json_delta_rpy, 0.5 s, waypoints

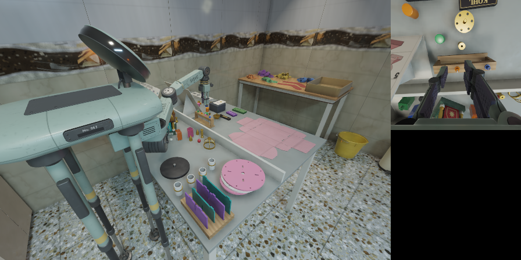R 804 298 175, 0 -1 -100, -6 -100 1, 34. Base. Camera -16 -682 663, 51 70 -51, 79 -61 -4

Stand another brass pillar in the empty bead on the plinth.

{"arm": {"position": {"x": 39.0, "y": -20.1, "z": -65.2}, "rotation": {"roll": 0.4, "pitch": -0.5, "yaw": 3.3}}}
